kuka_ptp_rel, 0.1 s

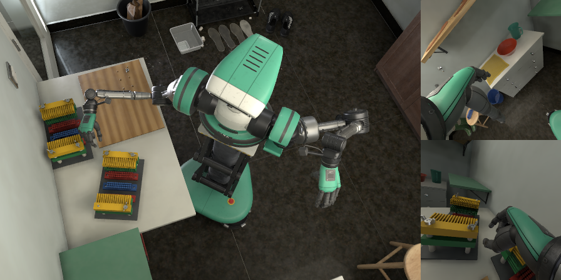R joints -11 27 61 89 90 -89 -46, 311 -539 161, 33 47 -82, 91 7 40, 17, tips 15 24 125, 15 70 125, 6 43 74, -10 40 66, -21 39 59. L joints 93 129 -34 140 109 -98 44, 198 401 482, 1 0 -100, -87 -50 -1, 96, tips 15 12 123, 21 -106 124, 4 -106 125, -13 -107 122, -28 -104 102. Torso joints 334. Base. Camera 758 139 1766, -40 -12 -91, -43 90 7

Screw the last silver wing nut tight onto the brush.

R: PTP_REL {A1 -3.26, A2 -1.74, A3 5.04, A4 0.80, A5 -0.89, A6 -0.84, A7 0.03}
R: GRIP(16.8)
